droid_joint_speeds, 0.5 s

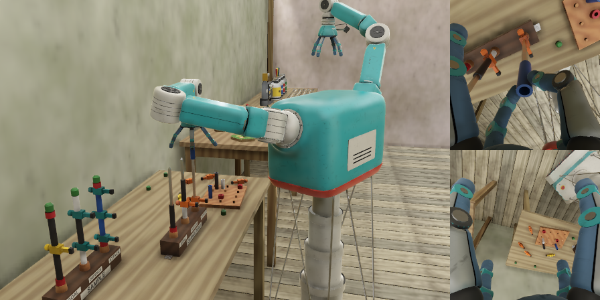R joints -1 144 17 67 141 -116 -91, 315 -479 615, 0 0 -100, 0 100 0, 126, tips 0 -73 123, 72 0 123, 0 72 123, -72 0 123. L joints 90 77 -72 117 -76 89 18, 408 281 318, 3 -1 -100, 75 -66 3, 13, tips 0 13 123, 78 0 120, 0 -13 123, -86 0 117. Torso joints 430. Base. Camera -726 1248 728, 68 -68 -28, -71 -70 -2

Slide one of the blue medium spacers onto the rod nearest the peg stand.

[0.00, 0.00, 0.00, -0.01, 0.00, -0.01, 0.00, 0.00, 0.000, 0.000, 0.000, 0.000, 0.000, 0.000, 0.000, 0.000, 0.000, 0.000, 0.000, 0.000, 0.04, -0.06, -0.23, 0.54, -0.83, -0.05, 0.68, 1.00, 0.000, 0.000, 0.000, 0.004, 0.000, -0.002, 0.000, 0.000, 0.000, -0.004, 0.000, -0.003, -0.002, 0.000, 0.000, 0.000]
